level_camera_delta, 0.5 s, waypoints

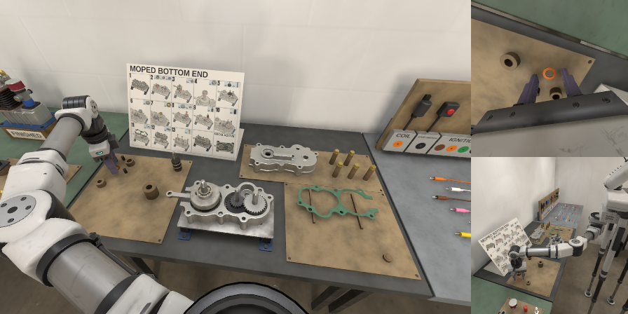R -418 543 501, 0 100 0, -38 0 93, 45. Base. Camera 1388, 0 71 70, 100 0 0

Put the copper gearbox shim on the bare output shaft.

R500508500500500500460
